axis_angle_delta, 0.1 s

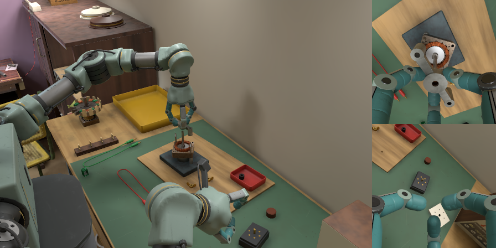R 518 -270 228, 71 34 -61, 42 -91 0, 24, tips 0 -20 133, 17 9 133, -17 10 133. L 607 224 175, -1 0 -100, 97 26 -1, 25, tips 0 22 145, 16 -10 146, -18 -10 145. Base. Camera 201 -777 804, 34 79 -51, 91 -41 -4

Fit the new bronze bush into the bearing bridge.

right position: 0.0 0.0 0.0; thumb: 0.0 0.0 0.0; index: 0.0 0.0 0.0; middle: 0.0 0.0 0.0
left position: 0.0 0.1 -0.4; gripper: 1.0; thumb: -0.1 -3.0 -1.8; index: -2.4 2.1 -1.8; middle: 2.6 2.3 -2.0
base: 0.0 0.0 0.0
